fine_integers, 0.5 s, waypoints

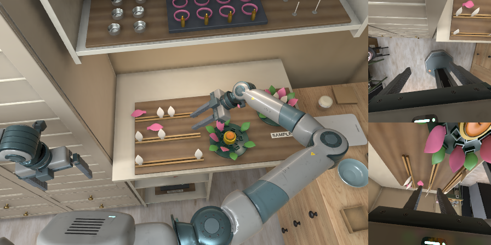R 546 -329 126, 11 73 -68, -99 16 1, 49. L 344 139 322, 0 0 -100, 0 -100 0, 128. Base. Camera -17 -174 1120, 50 -10 -86, -26 -97 -4
54643,-32925,12602,-15757,18493,6943,4936,34412,13921,32185,-31397,-20,36,12800,0,0,0

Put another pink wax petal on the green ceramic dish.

62213,-19121,5186,-15806,18704,6774,4936,34329,13927,32222,-31412,-14,32,12800,-6,-10,3
